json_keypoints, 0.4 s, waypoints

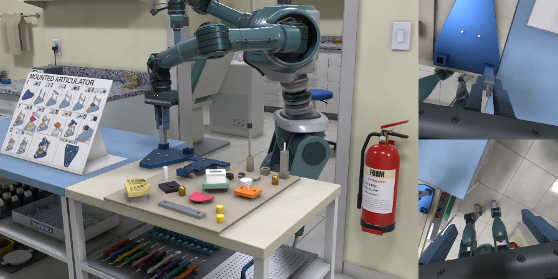R 398 -124 1191, 0 0 -100, 0 -100 0, 110. L 459 153 957, 0 -1 -100, 78 -63 1, 17. Base. Camera 416 1707 1332, -7 -96 -26, -100 8 -2
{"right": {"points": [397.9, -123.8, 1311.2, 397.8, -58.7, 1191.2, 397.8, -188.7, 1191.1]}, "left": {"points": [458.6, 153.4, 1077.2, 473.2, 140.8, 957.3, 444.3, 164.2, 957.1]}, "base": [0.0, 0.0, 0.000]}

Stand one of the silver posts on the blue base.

{"left": {"points": [458.8, 153.5, 1076.1, 479.1, 136.3, 956.2, 438.6, 169.1, 955.9]}}
